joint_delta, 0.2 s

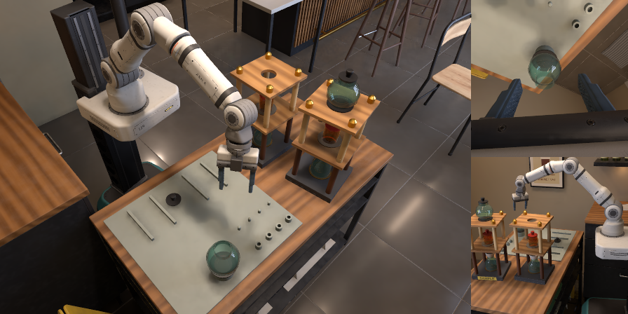R joints 8 40 74 -17 56 -119, 729 -145 289, 16 -27 -95, 87 50 0, 74. Torso joints 545. Camera 1094 -644 1082, -40 55 -73, 79 61 2

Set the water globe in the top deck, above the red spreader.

R537546451511493458500
